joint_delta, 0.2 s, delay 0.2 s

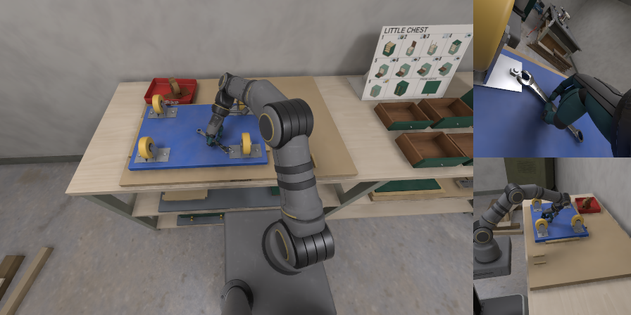R joints -11 41 9 75 29 90 -129, 422 217 51, -8 7 -99, -79 61 11, 4, tips 15 27 90, 15 48 92, 5 38 53. Torso joints 414. Base. Camera 9 155 592, 54 -3 -84, -5 -100 0

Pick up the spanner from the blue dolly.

R499506500489491515498497t499504498i500496498m500500500 B500500500
